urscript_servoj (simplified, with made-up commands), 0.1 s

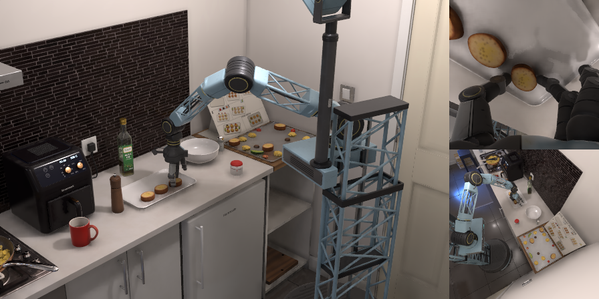R joints -72 60 -33 87 41 45 57, 542 583 41, 1 1 -100, 82 -57 1, 49, tips 0 -37 175, 30 110 168, 0 35 178, -30 112 167. Torso joints 656. Camera -1778 1578 1354, 80 -43 -42, -48 -88 0
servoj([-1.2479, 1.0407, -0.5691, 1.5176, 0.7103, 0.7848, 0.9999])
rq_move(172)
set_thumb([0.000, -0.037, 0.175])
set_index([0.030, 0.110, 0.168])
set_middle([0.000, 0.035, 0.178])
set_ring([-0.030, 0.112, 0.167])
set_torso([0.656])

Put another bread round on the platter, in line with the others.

servoj([-1.2460, 1.0459, -0.5664, 1.5144, 0.7118, 0.7820, 1.0002])
rq_move(197)
set_thumb([0.000, -0.034, 0.175])
set_middle([0.000, 0.031, 0.177])
set_ring([-0.030, 0.117, 0.164])
